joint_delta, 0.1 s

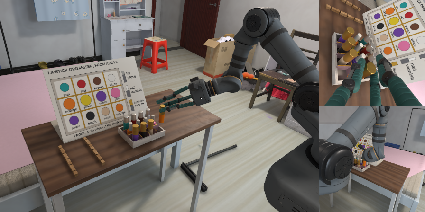R joints 36 -36 47 127 -32 -69 114, 653 107 900, 58 67 -46, 31 34 89, 27. Torso joints 718. Base. Camera -10 655 1375, 68 -55 -48, -60 -80 6

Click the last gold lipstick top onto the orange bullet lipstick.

R486493530491525478487494 B500500500
